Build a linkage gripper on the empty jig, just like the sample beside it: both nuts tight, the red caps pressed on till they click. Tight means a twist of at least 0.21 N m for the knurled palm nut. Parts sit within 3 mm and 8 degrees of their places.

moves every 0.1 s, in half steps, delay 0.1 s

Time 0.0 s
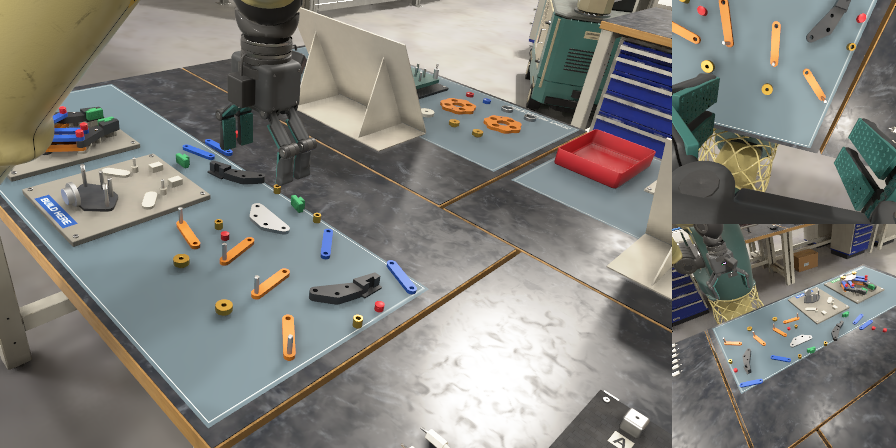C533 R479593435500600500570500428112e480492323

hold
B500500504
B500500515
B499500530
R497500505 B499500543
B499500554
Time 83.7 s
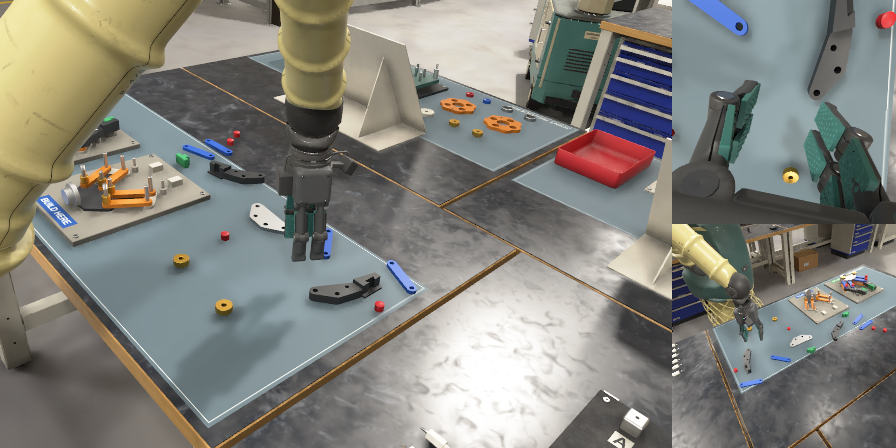C533 R500638450499600501527501404056e489496365

R552510473e519510481
R527502490e507504495
R510498496
hold
hold
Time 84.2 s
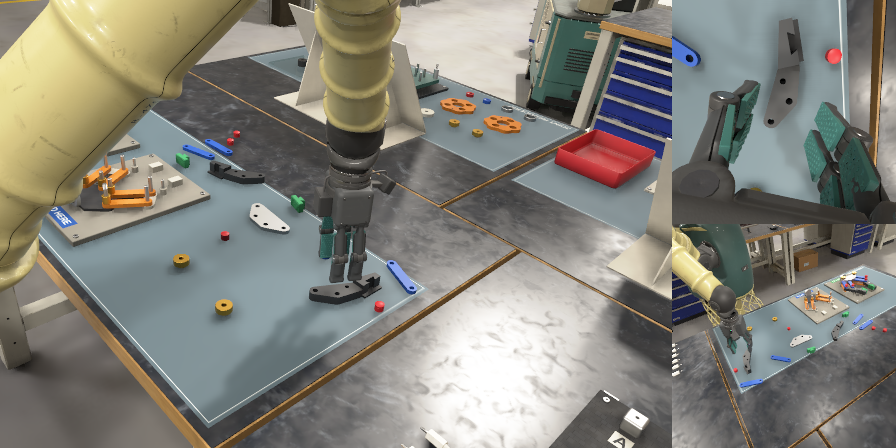C533 R510640445499600500528500404056e492498361

R496520503500500498492
R497542505
R497554505e514522536
R498556502
R500544498
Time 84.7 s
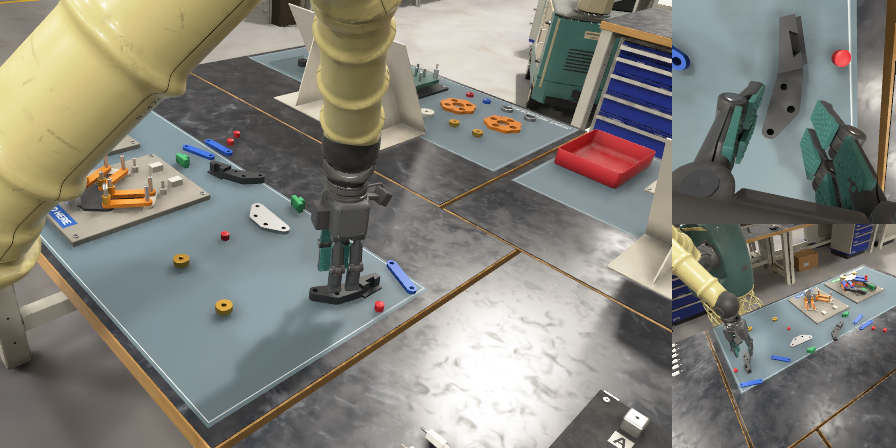C533 R509649446500600500528500404048e494502370

R498526500
R496510501
R498502500
hold
R500500500500502500460
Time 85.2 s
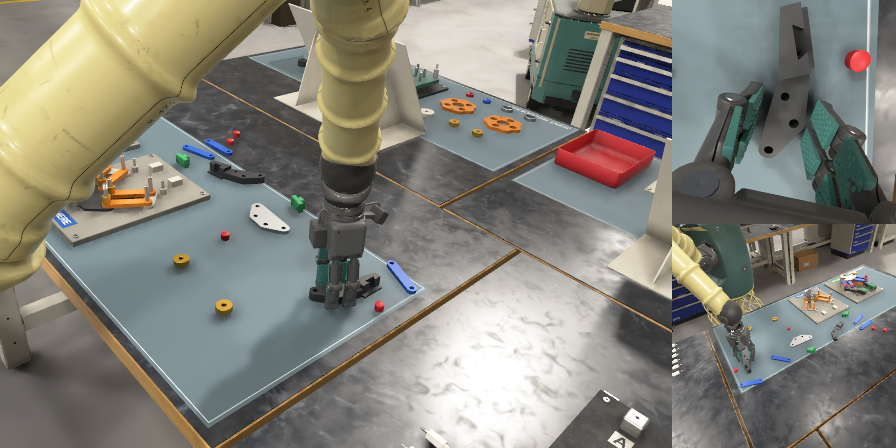C533 R509655446500600500528500404048e494503373

R500500500500502500460
R498500500500500500460
R498500500500500500490
R498500500500500500490
R500500500500500500490
hold
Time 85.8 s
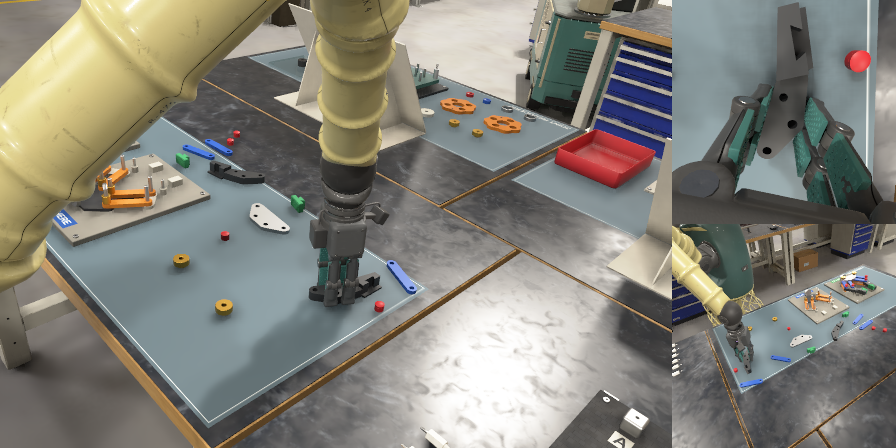C533 R509655446500600500527500404033e494503373

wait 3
R498470500
R496440501e489478457
R491416506
R478412516
R451430538e465468497
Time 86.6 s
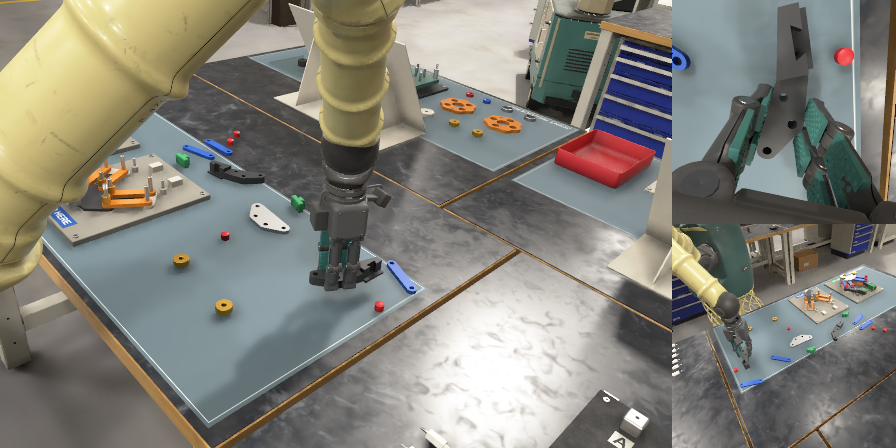C533 R508641447500600501527500404033e490496364

R426454556e464476530
R412478569e459482559
R404492574e457486574
R399498577e454490578
R397498577e453494576
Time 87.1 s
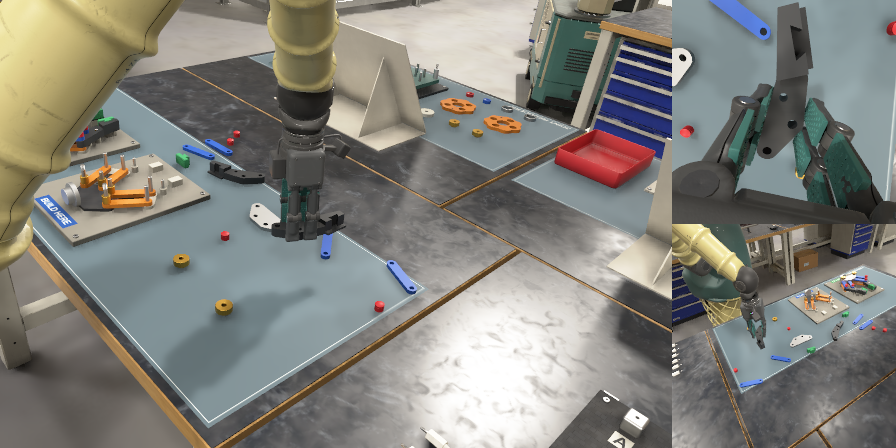C533 R486633464501600499527499404033e477491380

R397500579e451498577
R397500579e447500577
R397500579e445502574
R397500577e445506572
R397500577e442508570
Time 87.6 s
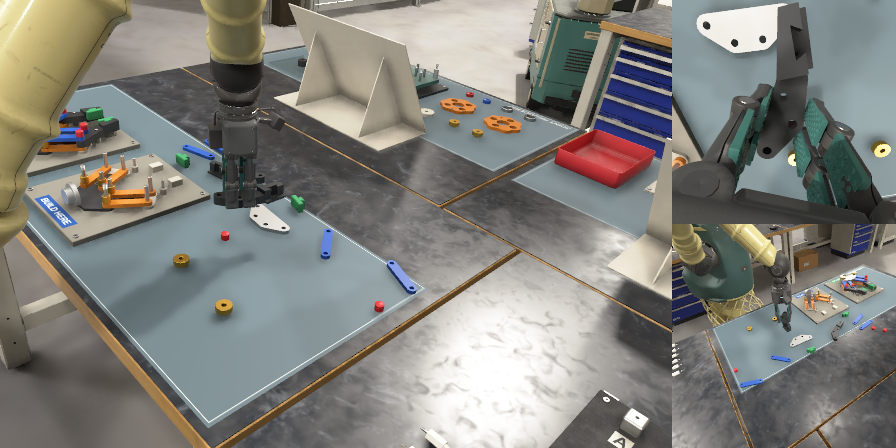C533 R458633485501600499527499404033e462491402

R399500577e442510568
R399498579e440514566
R399500579502502502500e439516564
R397500577e437520563
R397500577e437522561
